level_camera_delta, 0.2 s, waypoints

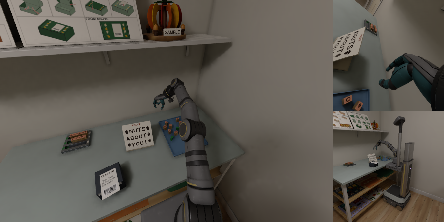R -57 472 648, -8 100 2, -95 -9 30, 18, tips 13 18 104, 12 61 106, 6 37 62. Base. Camera 676, 0 62 79, 100 0 0

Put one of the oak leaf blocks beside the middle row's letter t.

R500500500500500500499t499500500i500499500m500500500 B500463500
